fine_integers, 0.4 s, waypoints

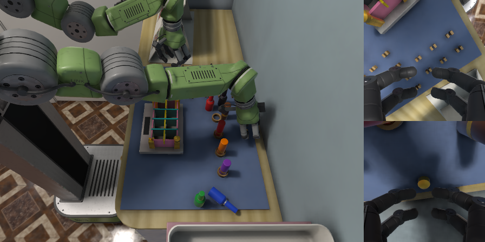R 748 -58 915, 40 -8 -91, 20 98 0, 22, tips 18 -19 131, 18 19 131, -18 18 131, -18 -18 131. L 463 190 997, 0 0 -100, -77 64 0, 21, tips 18 18 130, 18 -19 131, -18 -19 131, -18 19 131. Base. Camera 480 -461 1570, 2 55 -83, 100 -1 2
74820,-5849,91519,2774,27134,-614,2199,1811,-1920,13107,1842,1879,13093,-1842,1819,13069,-1842,-1832,13103,46330,18967,99723,-13262,28478,-9,2135,1826,1812,13017,1842,-1923,13104,-1842,-1854,13064,-1842,1855,13097,0,0,0

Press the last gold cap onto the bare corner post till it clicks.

74877,-5823,90173,2775,27135,-603,2235,1812,-1902,13106,1842,1868,13100,-1842,1755,13081,-1842,-1776,13113,46322,18961,99729,-13256,28468,-12,2140,1824,1818,13016,1842,-1971,13065,-1842,-1843,13071,-1842,1882,13114,-16,-6,0
